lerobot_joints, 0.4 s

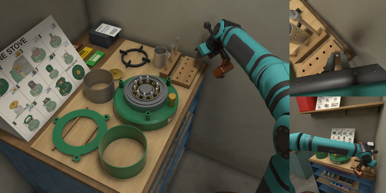R joints 75 4 102 20 49 140, 303 -685 73, 36 -35 -87, -70 -71 0, 17. Camera 366 248 827, 13 -64 -75, -98 -20 0
{"j1.pos": 75.1, "j2.pos": 3.9, "j3.pos": 102.5, "j4.pos": 19.9, "j5.pos": 48.7, "j6.pos": 139.6, "grip.pos": 16}

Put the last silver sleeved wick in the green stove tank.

{"j1.pos": 75.1, "j2.pos": 4.0, "j3.pos": 102.5, "j4.pos": 19.9, "j5.pos": 48.7, "j6.pos": 139.7, "grip.pos": 0}
